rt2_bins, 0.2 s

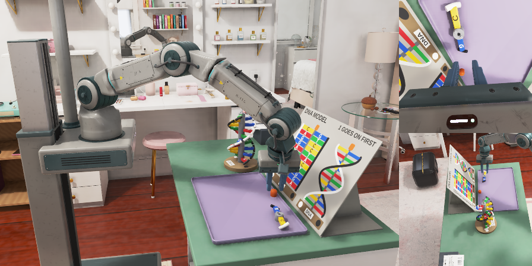R 597 -354 850, 5 32 -95, -99 15 0, 26. Base. Camera 259 -1268 1319, 12 95 -30, 99 -13 -2

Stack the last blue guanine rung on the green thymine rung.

0 131 98 117 128 127 136 195 128 128 128
